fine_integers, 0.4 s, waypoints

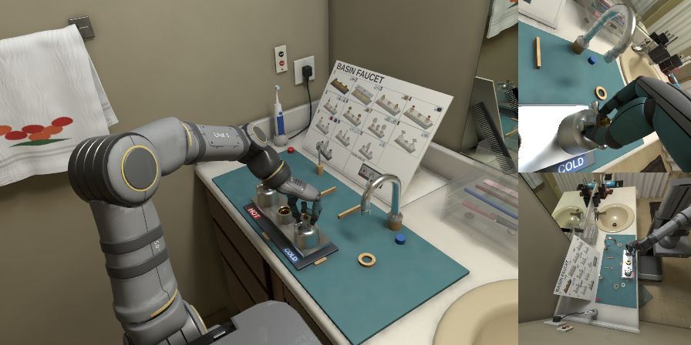R 223 -349 98, -2 0 -100, -72 -69 2, 10, tips 13 23 104, 13 52 105, 6 38 53. Base. Camera -302 -14 630, 77 -35 -54, -47 -87 -11
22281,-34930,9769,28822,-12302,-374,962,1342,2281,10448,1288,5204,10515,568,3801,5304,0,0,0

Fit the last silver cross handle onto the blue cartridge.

22240,-34928,9794,28822,-12302,-373,1395,1304,1935,10465,1271,5493,10547,566,3806,5299,-2,5,0
